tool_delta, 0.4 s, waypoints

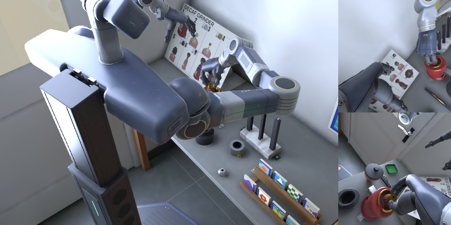R 89 1019 1128, 1 100 -1, -83 1 56, 17, tips 15 30 124, 24 62 125, 6 63 125, -10 42 56, -22 42 51. L -28 887 1280, 0 100 0, -97 0 -26, 96, tips 15 12 123, 21 -106 124, 4 -106 125, -13 -107 122, -28 -104 102. Base. Camera 1981, -6 72 69, 100 8 0

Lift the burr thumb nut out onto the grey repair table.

R501501501500499398485t501513496i499493498m500494498r500500500l501499501 L500500500500500500500 B500500500
